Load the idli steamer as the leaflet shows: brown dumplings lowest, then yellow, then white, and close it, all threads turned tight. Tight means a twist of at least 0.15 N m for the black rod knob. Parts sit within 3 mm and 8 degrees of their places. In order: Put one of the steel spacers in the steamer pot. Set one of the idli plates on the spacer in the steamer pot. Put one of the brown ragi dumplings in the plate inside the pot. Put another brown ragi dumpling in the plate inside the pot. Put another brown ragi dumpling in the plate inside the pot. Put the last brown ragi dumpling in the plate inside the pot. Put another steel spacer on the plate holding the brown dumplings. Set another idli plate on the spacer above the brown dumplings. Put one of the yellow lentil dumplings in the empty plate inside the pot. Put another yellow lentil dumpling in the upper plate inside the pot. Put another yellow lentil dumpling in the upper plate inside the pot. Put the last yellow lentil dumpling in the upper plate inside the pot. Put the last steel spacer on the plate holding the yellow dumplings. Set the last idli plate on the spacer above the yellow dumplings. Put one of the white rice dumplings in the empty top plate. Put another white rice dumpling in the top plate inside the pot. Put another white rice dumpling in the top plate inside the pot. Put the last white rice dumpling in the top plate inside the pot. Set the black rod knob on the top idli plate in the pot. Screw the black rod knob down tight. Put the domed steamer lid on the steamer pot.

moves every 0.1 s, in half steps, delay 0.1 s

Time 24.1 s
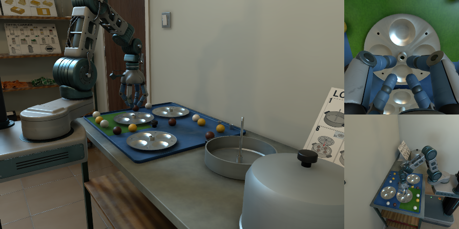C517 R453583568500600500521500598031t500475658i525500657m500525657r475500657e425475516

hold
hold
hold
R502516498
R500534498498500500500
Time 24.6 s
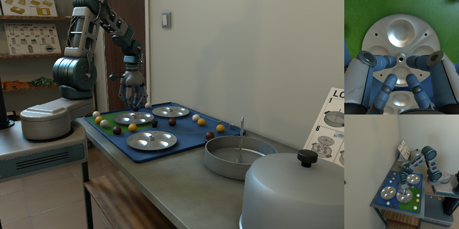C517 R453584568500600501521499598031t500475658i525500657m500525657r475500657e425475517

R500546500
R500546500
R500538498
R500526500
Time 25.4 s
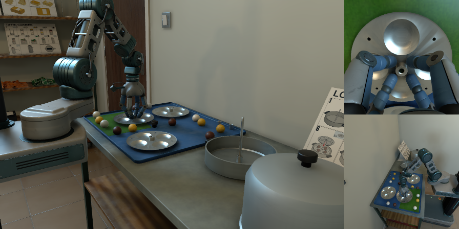C517 R453596568500600500521500598031t500475658i525500657m500525657r475500657e429479523

hold
Rt500505500i495500500m500496500r505500500
hold
Rt500505500i495500500m500496500
Rt500505500i495500500m500496500r505500500
Rt500505500i495500500m500496500r505500500
Rt500501500i499500500m500496500
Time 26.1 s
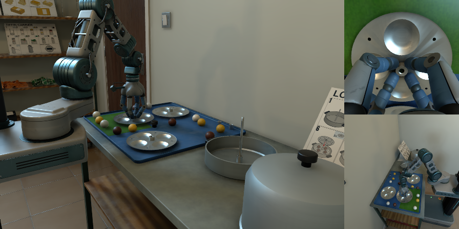C517 R453596568500600500521500598022t500480658i520500658m500521657r480500657e429479523

Rt500502499i498500499m500499500r501500499
Rt500508496i488500494m500490495r511500495
Rt500515492i478500488m500481489r520500488
Rt500519489i472500483m500474484r527500483
Rr526500484
hold
R504486496t500517491
R509466489
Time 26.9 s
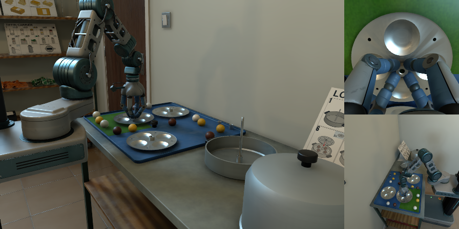C517 R453596568500600500521500598016t500483657i518500657m500518657r483500657e429479523

R524448472
R543442451
R562446434
R569452425500498500500
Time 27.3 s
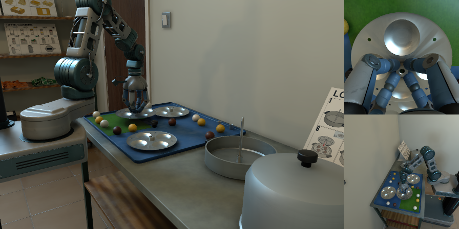C517 R458587562500600500521500598016t500483657i518500657m500518657r483500657e429475515

R571458421
R571464421
R573466421
R575468419
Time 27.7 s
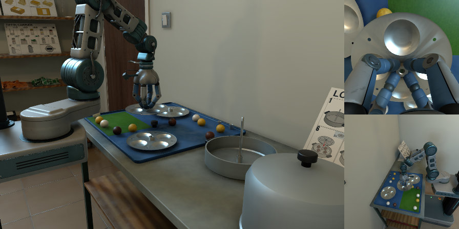C517 R473578546500600501520499598016t500483657i518500657m500518657r483500657e432472502

R575470419498498500500e520498465
R575470419e520498469
R573470419
R573470419500500500500
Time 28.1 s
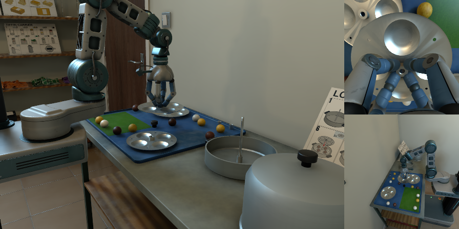C517 R489571529500600500519500598016t500483657i518500657m500518657r483500657e436472494

R573470419500498500500
R575470419
R575470419
R575470419
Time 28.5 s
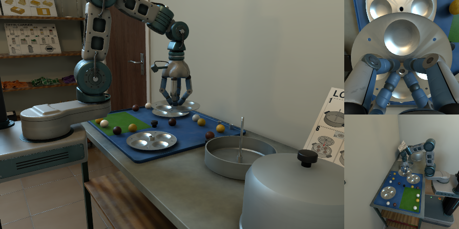C517 R504565512500600500518500598016t500483657i518500657m500518657r483500657e443472487

R573470419500498500500
R573470419
R573470419
R573470421
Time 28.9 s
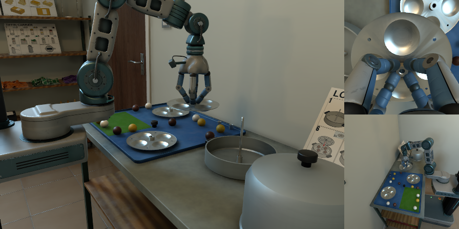C517 R520559495499600500517500599016t500483657i518500657m500518657r483500657e453473480

R573472421
R575474419500498498500
R575478417
R575482419
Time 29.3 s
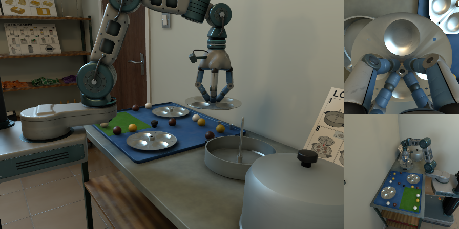C517 R536553478500600500517500599016t500483657i518500657m500518657r483500657e465476472

R569490425
R560498434
R543510451
R528520468
